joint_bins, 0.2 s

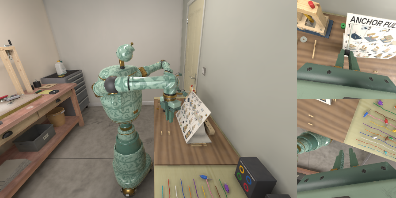R joints 118 26 -112 61 -102 110 -71, 586 -231 353, 0 0 -100, 91 -41 0, 17. L joints 133 78 -126 138 -145 99 -122, 404 358 278, 45 22 -87, 45 -89 1, 14. Torso joints 381. Base. Camera 858 -812 765, -52 75 -41, 83 55 -5

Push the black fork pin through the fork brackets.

128 128 128 128 128 128 128 39 137 176 131 123 120 135 70 0 129 128 128 128
